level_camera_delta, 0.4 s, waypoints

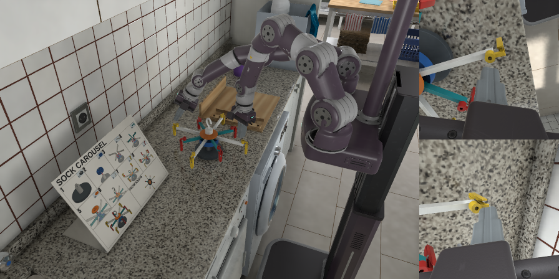R -144 825 1286, -47 88 5, -87 -48 11, 0. L 137 821 1149, -1 100 0, 62 0 -78, 0. Base. Camera 971, 0 59 80, 100 0 0

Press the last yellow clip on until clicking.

R498504501500500501500 L509510504501502499500 B500500500
